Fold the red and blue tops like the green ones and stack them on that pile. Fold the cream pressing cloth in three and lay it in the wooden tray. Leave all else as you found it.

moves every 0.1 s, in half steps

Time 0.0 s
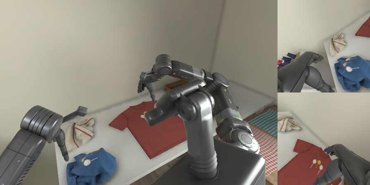C531 R505613431500600500438500579096t515488623i521606624m504606625r487607622l472604602e591598424 L425614348500600500562500421096t515512623i521394624m504394625r487393622l472396602e414602263

R502498499 L502498499
B499499495
B498496481
B495491462
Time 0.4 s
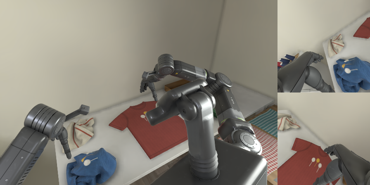C531 R510613432500600500441500581096t515488623i521606624m504606625r487607622l472604602e594598423 L427614352500600500559500419096t515512623i521394624m504394625r487393622l472396602e414602266

B493488447
B491486439
B491485437
B492486440
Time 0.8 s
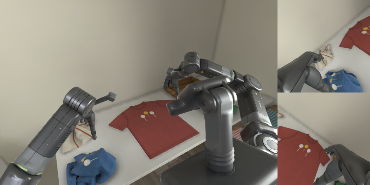C531 R544613438500600500457500590096t515488623i521606624m504606625r487607622l472604602e623598415 L448614374500600500544500410096t515512623i521394624m504394625r487393622l472396602e418602291

B494489450
B496493466
B498497485
hold
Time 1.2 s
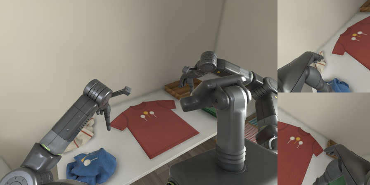C531 R560613439500600500464500593096t515488623i521606624m504606625r487607622l472604602e640598407 L459614384500600500536500407096t515512623i521394624m504394625r487393622l472396602e423602306

hold
hold
hold
hold
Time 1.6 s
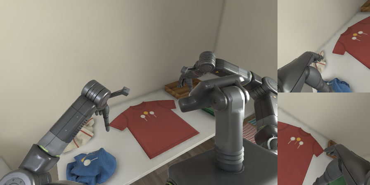C531 R559613439500600500464500593096t515488623i521606624m504606625r487607622l472604602e639598407 L458614383500600500536500407096t515512623i521394624m504394625r487393622l472396602e423602306

R492498515t500505501i500495501m500495500r500495500l500497502 L508498523t500495501i500505501m500505500r500505500l500503502
R481500533500498500500t500510501i500490501m500489500r500489500l500492504 L511500549500498500500t500490501i500510501m500511500r500511500l500508504
R475504546500496500500t500511501i500488501m500488500r500488500l500491504 L514504568500496500500t500489501i500512501m500512500r500512500l500509504
R475506550500496500500t500513500i500488500m500488500r500488500l501492504 L515504569500496500500t500487500i500512500m500512500r500512500l501508504
